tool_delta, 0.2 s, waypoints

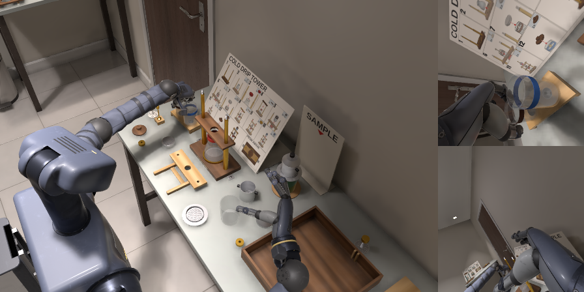R 90 834 628, -70 5 71, 63 -43 65, 96, tips 15 -12 123, 21 106 124, 4 106 125, -13 107 122, -28 104 102. L -163 1165 1349, -30 87 38, -78 0 -62, 58, tips 15 -10 124, 24 -83 125, 6 -83 125, -10 -40 66, -21 -39 60. Base. Camera 1251, 0 73 68, 100 0 0

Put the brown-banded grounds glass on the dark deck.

L500500500500500500492t500496500i500505500m500505500r500500500l500500500 B500500500
